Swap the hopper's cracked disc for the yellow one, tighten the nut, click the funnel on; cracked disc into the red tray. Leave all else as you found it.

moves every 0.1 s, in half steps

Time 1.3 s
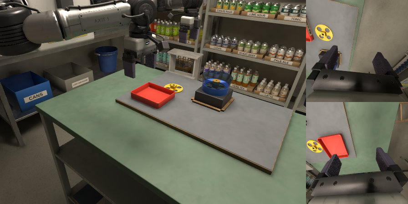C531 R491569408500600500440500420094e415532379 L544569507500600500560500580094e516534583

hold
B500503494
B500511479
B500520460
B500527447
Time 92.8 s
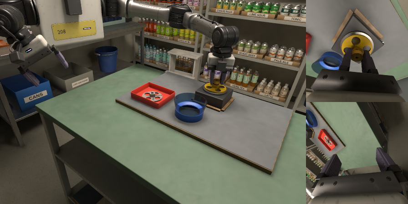C531 R421571401543590510418544463094e320539386 L566593442500600500599500484029e533543516

L500498500500606500500
L500498500500606500500e500492502
L500498500500606500500
L500498500500606500500
L500498500500606500500
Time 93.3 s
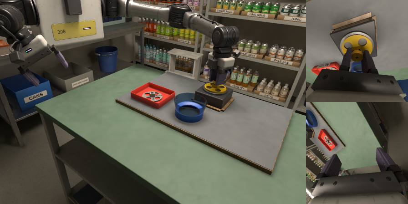C531 R421571401543590510418544463094e320539386 L566593442500600500543500410029e533542516

L500498500500606500500
L500498500500606500500
L500498500500606500500e500492502
L500498500500606500500
L500498500500606500500
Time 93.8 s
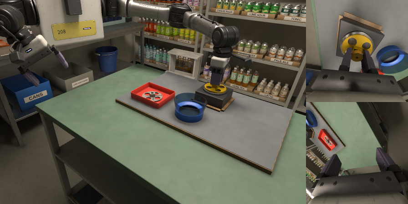C531 R421571401543590510418544463094e320539386 L566593442500600500442500418029e533542516

L500498500500582500500
L500498500500542500500
hold
hold
L500498500500500500510
L500498500500500500508
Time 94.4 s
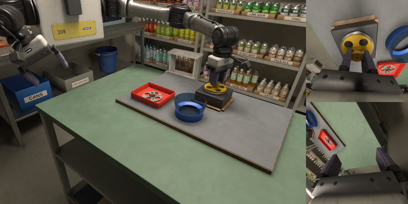C531 R421571401543590510418544463094e320539386 L566594442500600500416500446029e533543516

hold
hold
hold
hold
L500500500500492500500
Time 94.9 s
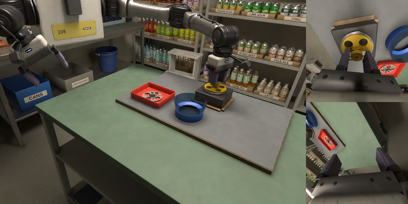C531 R421571401543590510418544463094e320539386 L566593442500600500416500446037e533542516

L500500500500456500500
L500500500500418500500e500498500
L500500500500400500500
L500500500500396500500
L500502500500394500500e500496502
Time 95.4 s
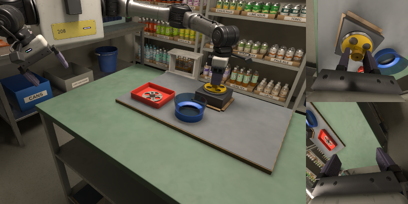C531 R421571401543590510418544463094e320539386 L566593442500600500469500405037e533543516

L500500500500394500500
L500498500500394500500
L500498500500394502500
L500500500500394500500
L500502500500394500500e500500500
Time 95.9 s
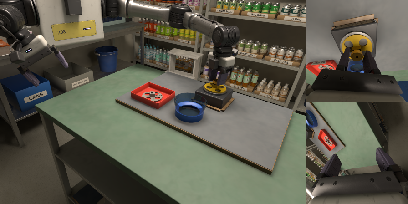C531 R421571401543590510418544463094e320540386 L566593442500600500561500421037e533543516

L500500500500394500500
L500498500500394500500
L500500500500394500500
L500500500500394500500e500496500
L500500500500394502500
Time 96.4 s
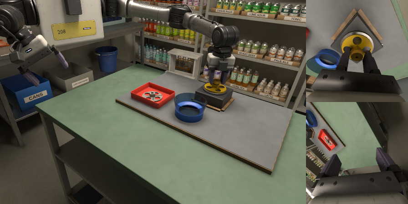C531 R421571401543590510418544463094e320539386 L566593442500600500600500505037e533543517

L500500500500394500500
L500502500500396500500
L500500500500396500500
L500500500500394500500e500498500
L500500500500394500500
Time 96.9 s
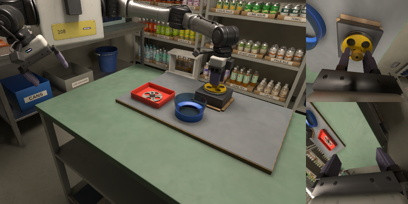C531 R421571401543590510418544463094e320539386 L566593442500600500553500585037e533544516

L500500500500394500500
L500500500500394502500e500498498
L500500500500394502500
L500498500500394500500
L500500500500394500500
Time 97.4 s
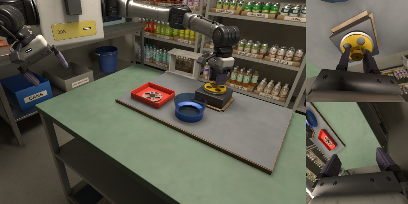C531 R421571401543590510418544463094e320539386 L566593442500600500460500592037e533544516

L500500500500400500500
L500500500500438500500
L500500500500476500500
hold
L500500500500500500485
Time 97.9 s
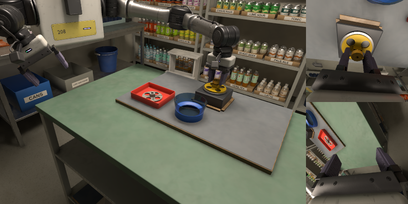C531 R421571401543590510418544463094e320539386 L566593442500600500422500563037e533545516

hold
hold
hold
hold
hold
L500500500500508500500
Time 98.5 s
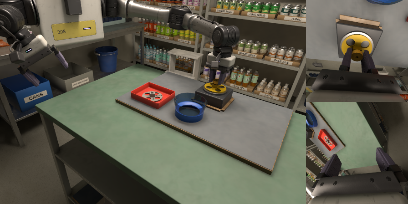C531 R421571401543590510418544463094e320539386 L566593442500600500423500563028e533545516

L500500500500544500500e500492502
L500500500500582500500
L500500500500600500500
L500500500500604500500
L500500500500606500500e498496504
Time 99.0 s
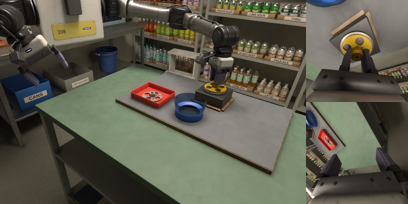C531 R421571401543590510418544463094e320539386 L566593442500600500489500599028e533544516

L500500500498608500500
L500500500498606500500
L500500500498606500500
L500500500498606500500e502496500
L500500500498606500500
